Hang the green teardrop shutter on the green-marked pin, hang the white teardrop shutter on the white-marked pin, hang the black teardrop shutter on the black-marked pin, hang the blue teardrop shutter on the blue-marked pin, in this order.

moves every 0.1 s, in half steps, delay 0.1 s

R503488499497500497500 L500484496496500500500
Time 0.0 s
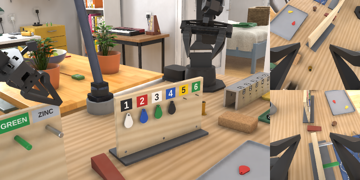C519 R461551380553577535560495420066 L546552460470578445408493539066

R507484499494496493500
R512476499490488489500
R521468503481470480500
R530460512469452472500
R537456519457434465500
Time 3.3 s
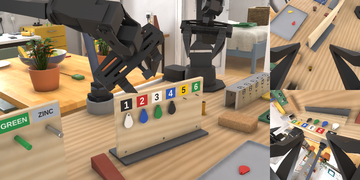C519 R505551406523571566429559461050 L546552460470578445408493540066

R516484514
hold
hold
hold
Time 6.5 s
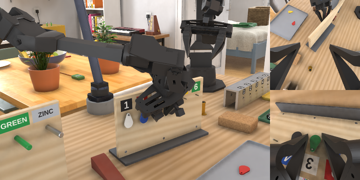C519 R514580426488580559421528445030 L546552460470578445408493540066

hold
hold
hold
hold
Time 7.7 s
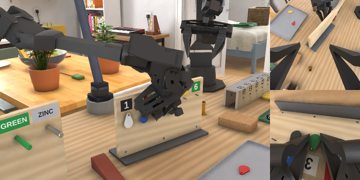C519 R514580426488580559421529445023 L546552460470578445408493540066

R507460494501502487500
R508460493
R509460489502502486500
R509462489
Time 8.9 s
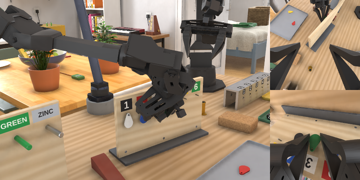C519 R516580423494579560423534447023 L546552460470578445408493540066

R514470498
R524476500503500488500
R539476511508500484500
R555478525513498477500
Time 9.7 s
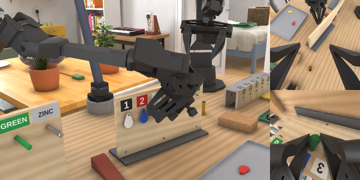C519 R523579426501576565426545449023 L546552460470578445408493540066

R588468567526498462500
R578468560524498463500
R569468551522498466500
R561466545519498469500
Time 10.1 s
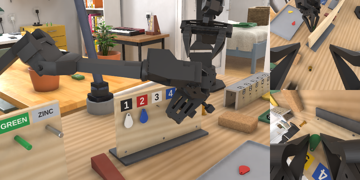C519 R538579437514564576438565456023 L546552460470578445408493540066

R550466540516498474500
R539462535513498477500
R525454531509498480500
R513446528
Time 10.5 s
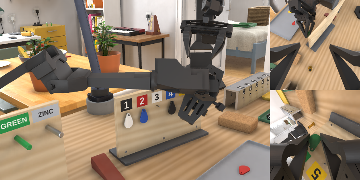C519 R546579442520556581446575461023 L546552460470578445408493540066

R506446525
R502452519504500491500
R502454514
hold
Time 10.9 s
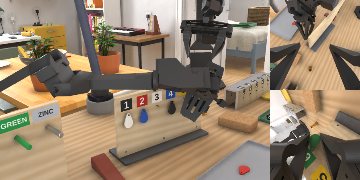C519 R547577445521554582449577462023 L546552460470578445408493540066

R501450507502500490500
hold
hold
hold
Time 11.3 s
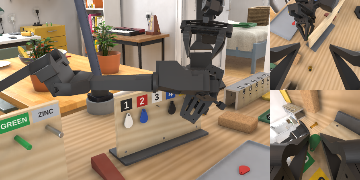C519 R547579445521553582447577463023 L546552460470578445408493540066

R501440507
R499440506
R498440508
hold
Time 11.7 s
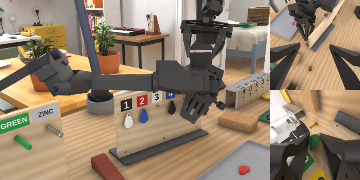C519 R547579445521553582447577463023 L546552460470578445408493540066

R499442506
hold
hold
hold
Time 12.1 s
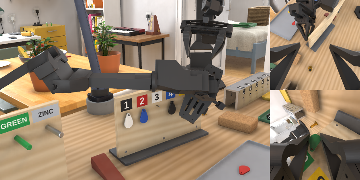C519 R546579445521553582448577463023 L546552460470578445408493540066

R498440508
R498440510
R497440512502500486500
R499442513
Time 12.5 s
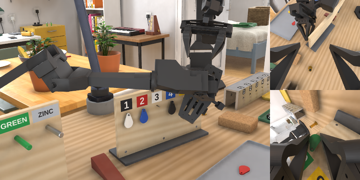C519 R546579446521553582447577463023 L546552460470578445408493540066

R499444513
R499444513503498488500
hold
hold
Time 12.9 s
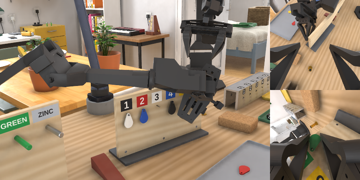C519 R546578446523553582448578464023 L546552460470578445408493540066

R499442511503498488500
R500442509501500487500
hold
R501440512502500486500
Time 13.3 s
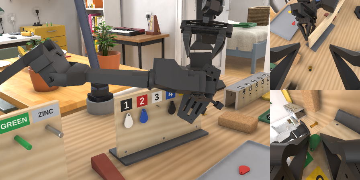C519 R545578446523553582449578464023 L546552460470578445408493540066

hold
R503442512
R503442512501500487500
hold
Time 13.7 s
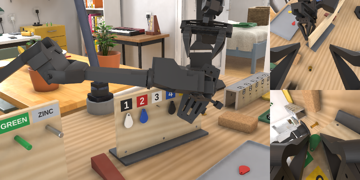C519 R546578446524552582450579465023 L546552460470578445408493540066

hold
hold
R500444509
R498444508501500489500
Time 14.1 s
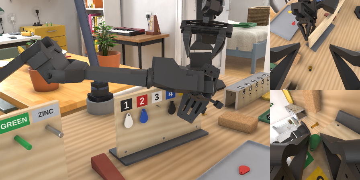C519 R546578446525552582450579465023 L546552460470578445408493540066

R500444509
hold
R504446511501500489500
hold
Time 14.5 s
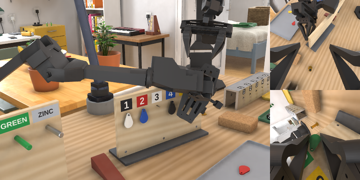C519 R546578446525552581450579465023 L546552460470578445408493540066

R504448511
hold
hold
R500446509500500491500
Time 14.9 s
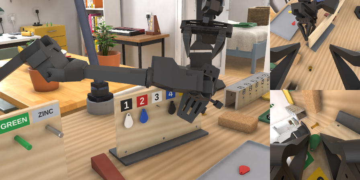C519 R546578446526553581450579465023 L546552460470578445408493540066

R498446508
R498446508500502491500
hold
R501446507
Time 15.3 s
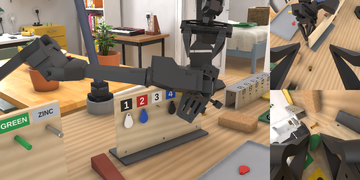C519 R546578446526553581449579465023 L546552460470578445408493540066

hold
hold
R499444511
R499442513501498487500
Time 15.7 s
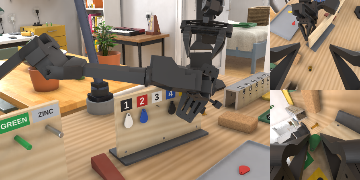C519 R546578446527553580449579465023 L546552460470578445408493540066

R498442514
R497442516
R497442516503498488500
R496444514
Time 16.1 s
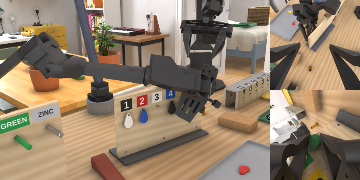C519 R545578447527553580449579465023 L546552460470578445408493540066

hold
hold
R500444509502498490510
R500444509502498490507
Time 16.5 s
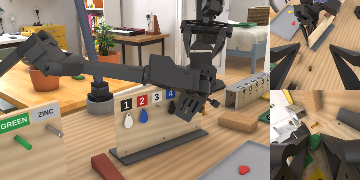C519 R545578448527553581450579465023 L546552460470578445408493540066

hold
R500444509
R501444507502498490509
R498444499501500489500
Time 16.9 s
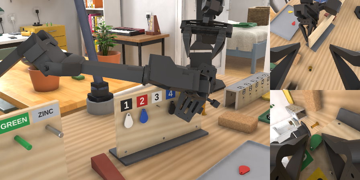C519 R545578448527553581450579465030 L546552460470578445408493540066

R497444492
R492442488501502489500
R491440487
R489440486
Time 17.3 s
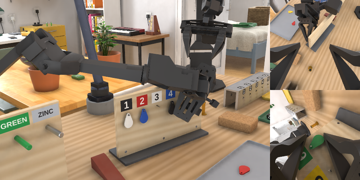C519 R544578447527553581450579465039 L546552460470578445408493540066

R491442485
R499454484502500492500
R506466483501500494500
R514468480
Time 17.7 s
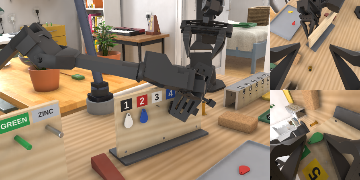C519 R542577445527553580450579465039 L546552460470578445408493540066

R518468475501500494491
R508466459498502499500
R487460441493502506500
R457462425489500515500
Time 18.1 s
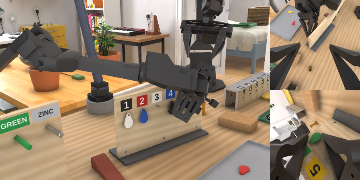C519 R543577443526553581450579464030 L546552460470578445408493540066

R429464419484500521500
R405462414481498527500
R393466418480498530500
R388470422479498532500
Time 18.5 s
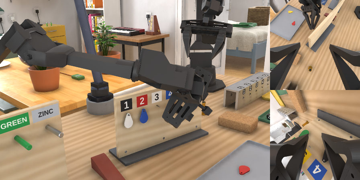C519 R534578431518562576440568459030 L546552460470578445408493540066

R387472424479498532500
R395474427478498529500
R402474431481498527500
R415474437483498523500
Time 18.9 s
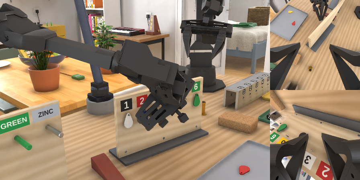C519 R516579419502572569428549451030 L546552460470578445408493540066

R425472443485500519500
R437472456487500514500
R445470470489500510500
R460472491
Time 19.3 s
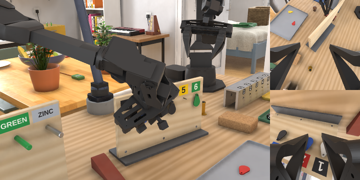C519 R503580411490577563422534447030 L546552460470578445408493540066

R475472506496500500500
R488472512
R495472515
hold
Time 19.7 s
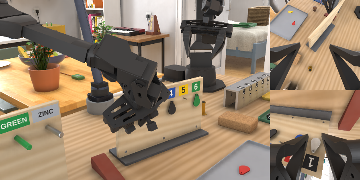C519 R498580409486578561421529446030 L546552460470578445408493540066

R501472512
R500472509
R501472507
hold
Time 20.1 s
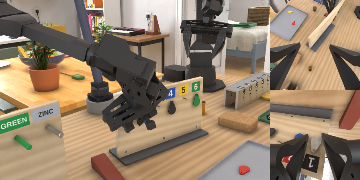C519 R497580411486578561421528445030 L546552460470578445408493540066

hold
R500472509
R497472512
R495472515501500494500
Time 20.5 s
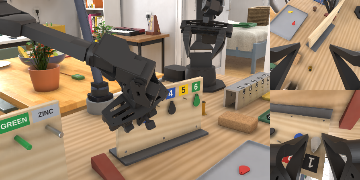C519 R497580411486578561421528445030 L546552460470578445408493540066

R495470515
R495470515
R496470514
R497472512
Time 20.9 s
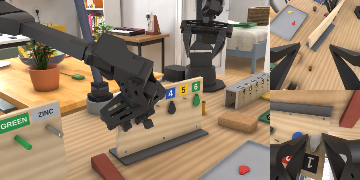C519 R496580412486578561421528445030 L546552460470578445408493540066

hold
hold
hold
R501474507
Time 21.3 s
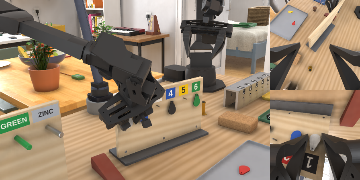C519 R495580413486578561421528445030 L546552460470578445408493540066

R499474506498498495500
hold
R500474504498498495470
R502474505
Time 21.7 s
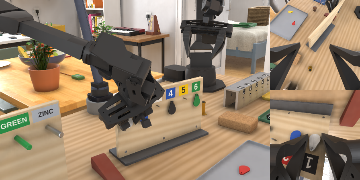C519 R495580413485578561421528445030 L546552460470578445408493540066

hold
hold
hold
hold
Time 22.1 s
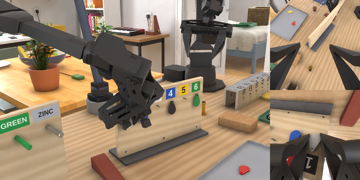C519 R495580413485578560421528445023 L546552460470578445408493540066

R504472500500500491500
R506470496501500489500
hold
R507470494501500487500
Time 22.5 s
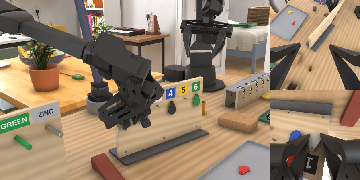C519 R495580413485578560421528445023 L546552460470578445408493540066

R508472493501502487500
R510472492501502487500
R509474491501502487500
R511474490502502486500
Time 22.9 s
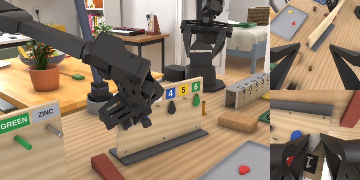C519 R495580413487578561422530445023 L546552460470578445408493540066

R512474488500502485500
R512472488500502485500
R509472491
R507472494
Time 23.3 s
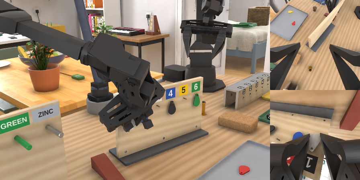C519 R496580411490578561423533446023 L546552460470578445408493540066

hold
hold
R513480495501500494500
R522488495500500496500
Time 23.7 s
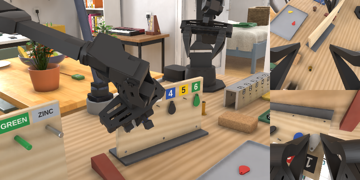C519 R497580411491578561423534446023 L546552460470578445408493540066

R539488507501500498500
R556488521
R569482541503498499500
R578478556
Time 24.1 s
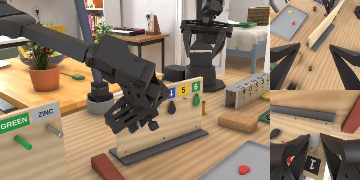C519 R500580410491578562422533446023 L546552460470578445408493540066

R574476558503496497500
R568476553
R554476545
R542478537502500496500
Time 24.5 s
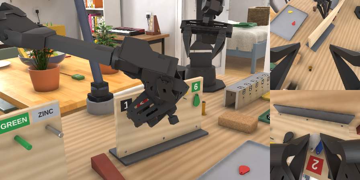C519 R511580418489577562423532445023 L546552460470578445408493540066

R526476530
R513474524
R505468518501500494500
R504464515502500492500
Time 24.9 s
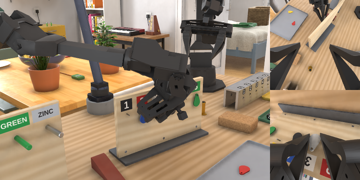C519 R515580423488577562422532446023 L546552460470578445408493540066

R503462512
R501462512500500491500
hold
hold
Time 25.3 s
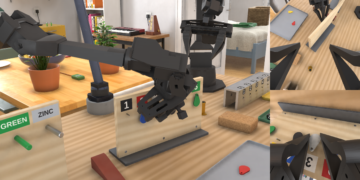C519 R515580424488577563422532446023 L546552460470578445408493540066

hold
hold
R501462507502500490500
R498462508503498488500
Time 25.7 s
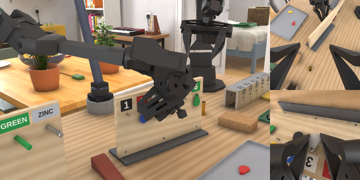C519 R515580424488577562423532445023 L546552460470578445408493540066

R499462511
R499460511506498487500
R501460512
R501460512
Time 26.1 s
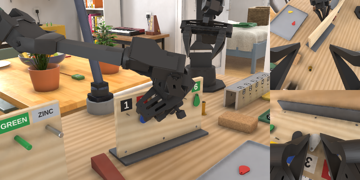C519 R515580425489577563423534446023 L546552460470578445408493540066

hold
hold
R502460510
R499460511
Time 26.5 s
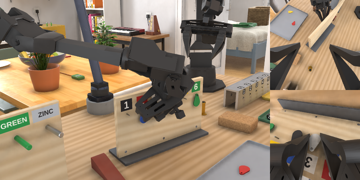C519 R514580425489576564423535446023 L546552460470578445408493540066

R499460513
R497462512
R499462513
R499464513502498490500
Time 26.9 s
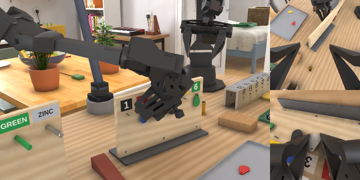C519 R514580426489576564423535446023 L546552460470578445408493540066

hold
hold
R500462509502498490510
hold
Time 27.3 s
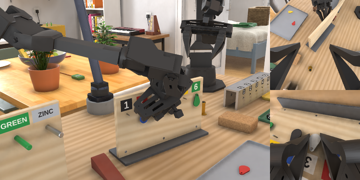C519 R514580426490576564423535446023 L546552460470578445408493540066

hold
R502462510502498492500
R503464508
R507472499501500494500
